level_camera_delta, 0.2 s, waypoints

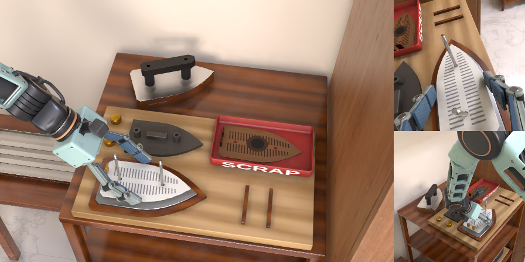R -116 925 605, 65 76 -10, -15 0 -99, 89. Base. Camera 1751, 0 79 62, 100 -1 0

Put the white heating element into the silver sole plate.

R500512499500501501517 B499500500
